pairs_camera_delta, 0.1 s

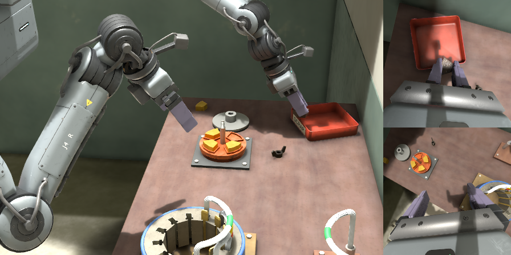R -30 -30 1042, 46 61 64, 48 43 -76, 94. L 300 -55 1404, 54 76 37, -11 50 -86, 27. Base. Camera 740, -3 -87 -50

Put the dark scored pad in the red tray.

R: position x=+0 y=+0 z=+0 rotation rx=+0.0 ry=-0.1 rz=+0.1 | L: position x=+36 y=-6 z=+14 rotation rx=-0.4 ry=-8.0 rz=-4.6 grip=-27 | base forward=+0 left=+0 turn_left=+0.0
